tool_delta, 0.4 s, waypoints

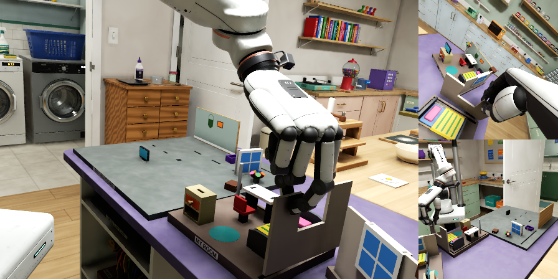R 153 218 509, 3 100 -4, 62 -5 -78, 1, tips 21 55 176, 34 77 178, 9 76 178, -14 60 80, -31 59 72. Base. Camera 378, 2 26 96, 100 -10 0

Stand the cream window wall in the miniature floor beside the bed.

R503493504500500498499t502517495i498492497m500493497r499500501l501500501 B500500500
